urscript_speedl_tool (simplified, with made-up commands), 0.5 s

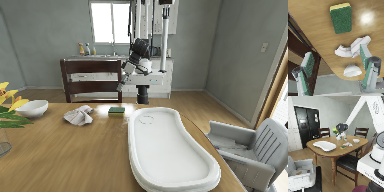R -133 235 740, -46 89 1, -3 0 -100, 96. Camera 1163, 1 37 93, 100 -2 0

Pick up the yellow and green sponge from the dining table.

speedl(in_tool([0.045, 0.000, 0.087, 0.00, 0.00, 0.00]), a=5)
rq_move(60)
